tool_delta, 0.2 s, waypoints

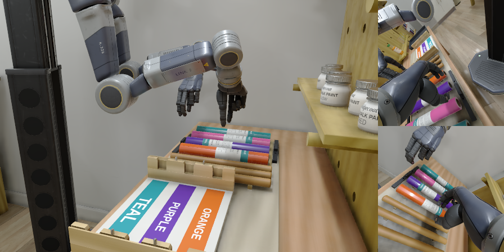R 110 226 804, 1 100 3, 30 -3 95, 27, tips 15 26 124, 23 67 125, 6 67 125, -10 40 66, -22 39 60. L -7 252 1009, -1 100 -2, 32 2 95, 51, tips 14 -14 124, 23 -80 125, 7 -80 125, -10 -40 66, -21 -39 60. Base. Camera 395, 1 29 96, 100 -2 0

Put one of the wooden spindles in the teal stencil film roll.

R504499526500499500501t500500500i500500500m500500500r500500500l500500500 L502499527500500499501t500500500i500499500m500500500r500500500l500500500 B500500500
